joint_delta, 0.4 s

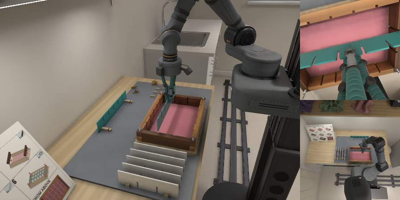R joints 55 -86 33 121 -8 30 -6, 423 33 136, 0 -1 -100, 50 -86 1, 9. Torso joints 874. Base. Camera 206 933 671, 29 -82 -50, -95 -31 -3

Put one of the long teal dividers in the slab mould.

R506494525503507463512492 B500500500
